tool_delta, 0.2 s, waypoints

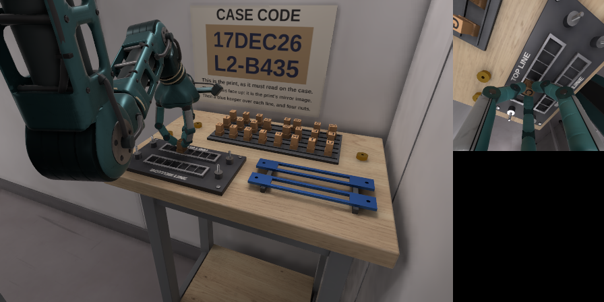R -114 303 591, 0 100 -1, -40 -1 -92, 14, tips 0 -14 152, 14 8 152, -14 8 152. Base. Camera 354, -1 50 87, 100 1 0

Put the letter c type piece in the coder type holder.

R500500500500500500486t500502499i496498498m504498499 B500500500
